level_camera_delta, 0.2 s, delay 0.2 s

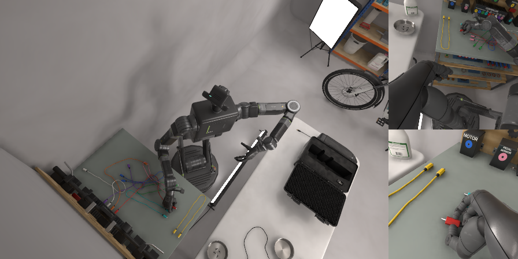R 76 1723 297, 39 90 -20, -46 0 -89, 2, tips 17 35 106, 18 58 107, 7 46 62, -10 43 55, -22 43 50. L 510 1462 650, -60 66 46, 38 -27 89, 96, tips 15 12 123, 21 -106 124, 4 -106 125, -13 -107 122, -28 -104 102. Base. Camera 1720, 11 87 48, 99 -13 0

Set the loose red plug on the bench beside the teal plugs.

R500500500500500500504t500497500i500504500m500500500r500500500l500501500 L500500500500500500500 B500500500
